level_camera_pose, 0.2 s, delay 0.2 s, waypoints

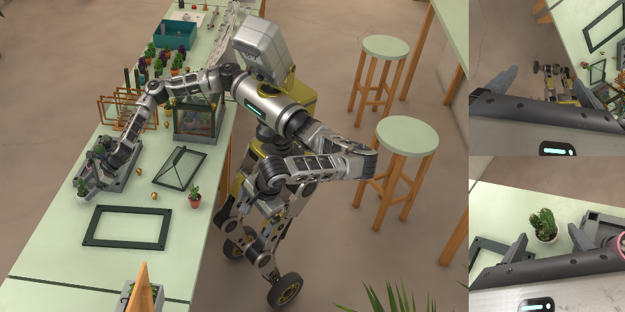R -522 1256 1221, -68 68 -28, -38 0 93, 80. L 88 933 829, -16 97 20, -59 -26 77, 110. Base. Camera 1315, 2 66 75, 100 -4 0
R370814555432568472462500593080 L522733457484597520441474577110 B500500500

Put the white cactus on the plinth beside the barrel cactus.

R365818553432568473462500593080 L522733457485597520441475577110
